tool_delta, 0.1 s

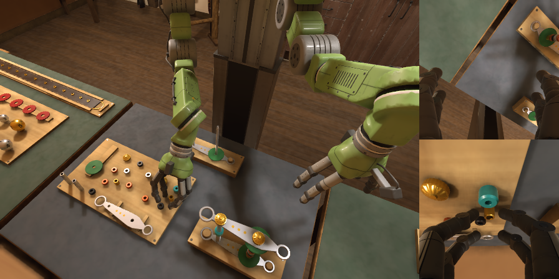R -114 643 301, -26 82 -51, 89 0 -45, 26, tips 18 -21 147, 18 21 146, -18 20 147, -18 -21 147. L 279 459 247, 0 100 0, -99 0 -16, 126, tips 18 74 147, 18 -74 147, -18 -74 147, -18 74 147. Base. Camera 1540, 1 77 64, 100 -1 0

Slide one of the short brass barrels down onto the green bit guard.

R500500500500500500491t500506500i500495500m500495500r500505500 L500500500
